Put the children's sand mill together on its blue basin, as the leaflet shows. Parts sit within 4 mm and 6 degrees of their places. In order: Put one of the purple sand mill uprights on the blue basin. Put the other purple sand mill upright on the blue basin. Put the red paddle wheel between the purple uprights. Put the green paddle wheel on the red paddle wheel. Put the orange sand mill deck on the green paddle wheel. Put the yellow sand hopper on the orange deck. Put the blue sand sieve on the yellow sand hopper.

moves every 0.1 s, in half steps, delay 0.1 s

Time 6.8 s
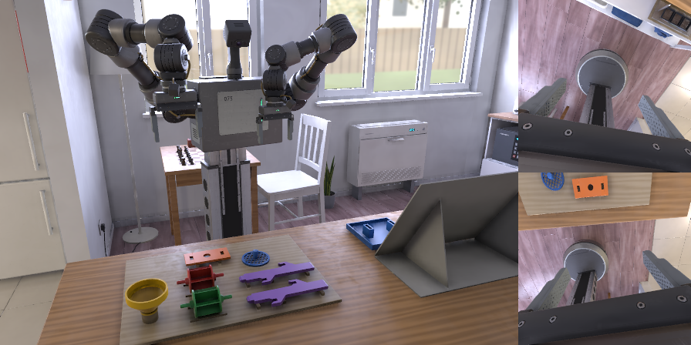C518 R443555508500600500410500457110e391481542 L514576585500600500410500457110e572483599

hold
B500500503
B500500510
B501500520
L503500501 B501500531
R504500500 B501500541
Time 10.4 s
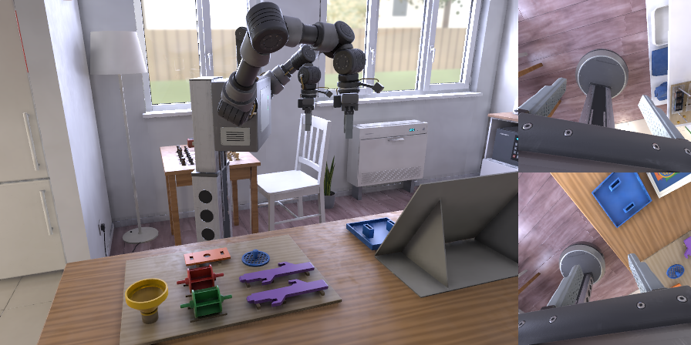C518 R567562532504600501486502401066e507482515 L552576647500600500482500402110e574483701

R452552401504486482500e405560431
R453552403502486483500e406566438
R451550404502486483500e409568447
R450552402502486483500e408578453
R452552401502486483500e411578463
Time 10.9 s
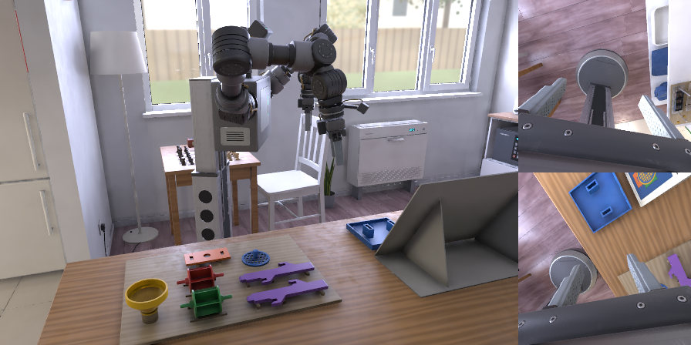C518 R555574508518598506498507400066e484497500 L552576647500600500482500402110e574483701

R452554401500488484500e417570473
R452552401499488482500e422560484
R451550404498488483500
R450550402498488483500
R452550401498488483500
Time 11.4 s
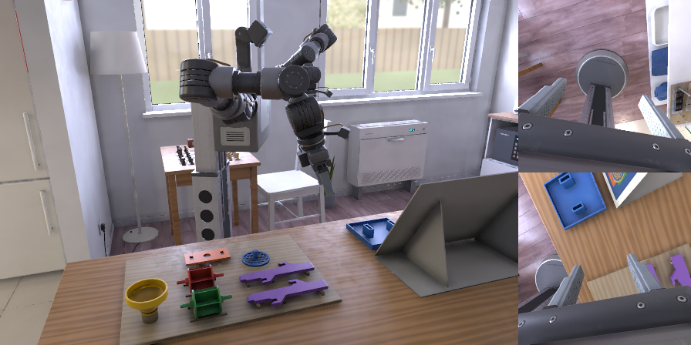C518 R544588484532594510511507401066e464515493 L552576647500600500482500402110e574483701

R451550399499488482500
R451550399499488482500
R449550400498488483500
R450550402498488483500
R452552401498490483500
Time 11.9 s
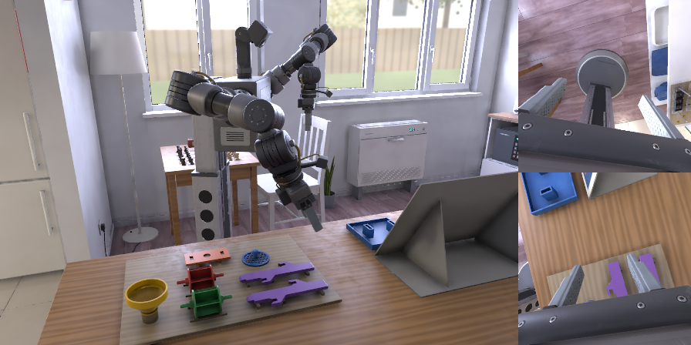C518 R532601460544589514523504403066e456521493 L552576647500600500482500402110e574483701

R455556406496492484500
R460564419496494489500
R467568436
R480560461499500498500
R493544483
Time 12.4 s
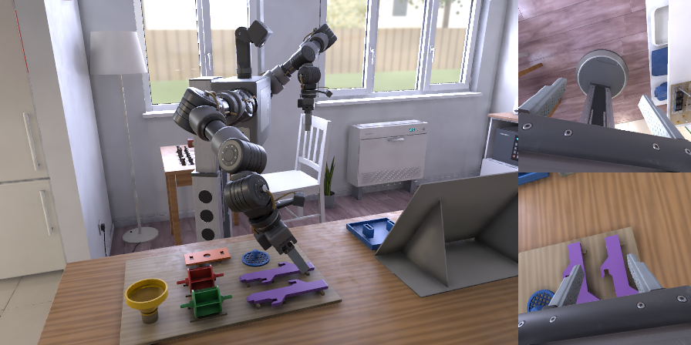C518 R522616440552584516529500404066e461533489 L552576646500600500482500402110e574483701

R501520497
R500506500
hold
hold
hold
hold
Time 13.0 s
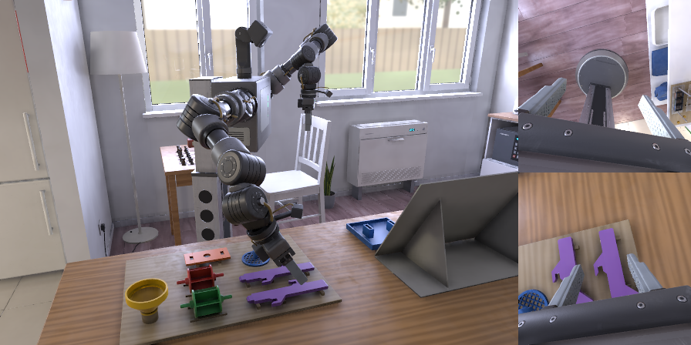C518 R521620439552584516529500404066e464537489 L552576647500600500482500402110e574483701

hold
R501496502
hold
hold
hold
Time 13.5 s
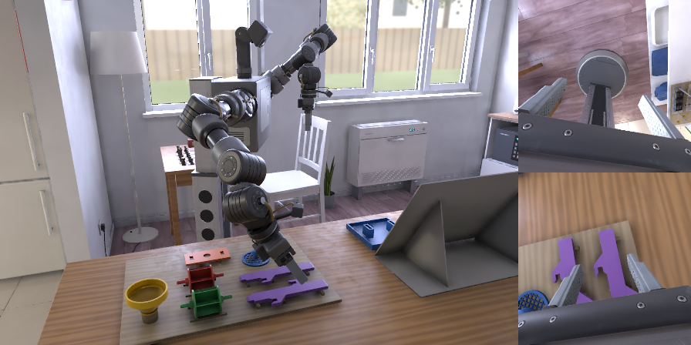C518 R521620439552584515529500404066e464537489 L552576647500600500482500402110e574483701

R500510500
R500524500
R501540502
R500548500
R500542500500498500500
R500528500
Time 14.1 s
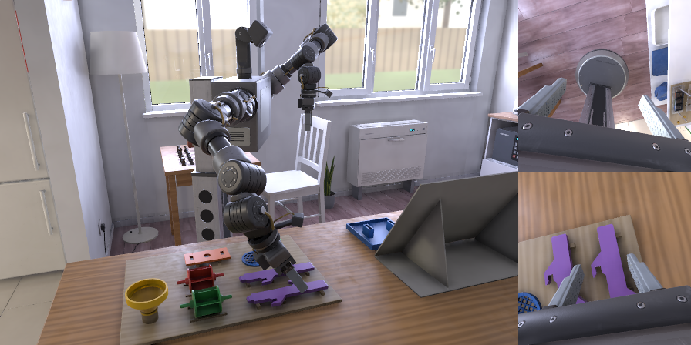C518 R522627439552584516529500404066e465541488 L552576647500600500482500402110e574483701

R500514500500500500500
hold
hold
R500498500500500500467
hold
